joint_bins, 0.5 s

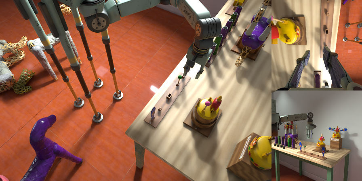R joints -58 99 80 99 80 98 47, 731 65 191, 1 0 -100, -100 0 -1, 41. Torso joints 618. Base. Camera 854 -517 882, -34 43 -84, 81 59 -2

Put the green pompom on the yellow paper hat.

96 113 141 169 142 115 123 87 128 128 128 128
